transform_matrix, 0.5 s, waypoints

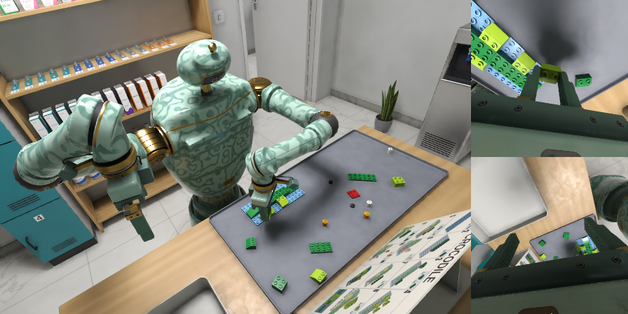R 440 -365 1152, -1 -1 -100, -96 29 0, 110. L 441 -46 871, 1 0 -100, 50 -87 1, 30. Base. Camera 855 -390 1542, -66 42 -62, 61 78 -13
right matrix: -0.291 -0.957 -0.007 0.440 -0.957 0.291 -0.007 -0.365 0.009 0.005 -1.000 1.152; gripper: 0.110
left matrix: 0.866 0.500 0.007 0.441 0.500 -0.866 -0.003 -0.046 0.005 0.006 -1.000 0.871; gripper: 0.030
base: 0.000 0.000 0.000

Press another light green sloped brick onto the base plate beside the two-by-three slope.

right matrix: -0.291 -0.957 -0.007 0.440 -0.957 0.291 -0.008 -0.365 0.009 0.004 -1.000 1.152
left matrix: 0.999 -0.033 -0.005 0.350 -0.033 -0.999 0.001 -0.006 -0.005 -0.001 -1.000 0.867; gripper: 0.000
